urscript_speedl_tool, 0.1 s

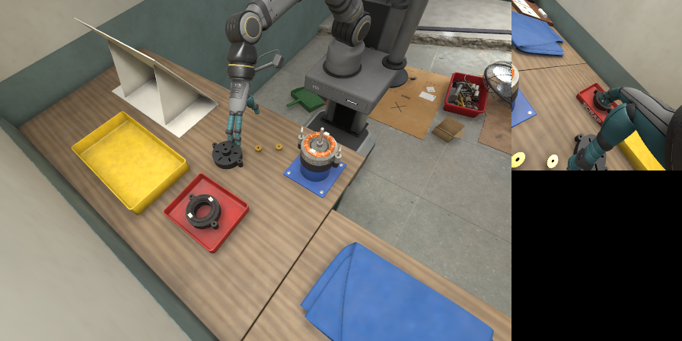R -67 471 429, 11 99 -10, -42 -5 -91, 81, tips 13 -18 99, 17 97 99, 3 98 101. Base. Camera 1420, -8 84 53, 100 10 0

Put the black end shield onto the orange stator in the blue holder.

speedl(in_tool([-0.172, 0.052, 0.113, 0.09, -0.26, 0.41]), a=5)
rq_move(0)
set_thumb([0.000, 0.000, 0.000])
set_index([0.000, 0.000, 0.000])
set_middle([0.000, 0.000, 0.000])
set_base([0.000, 0.000, 0.00])
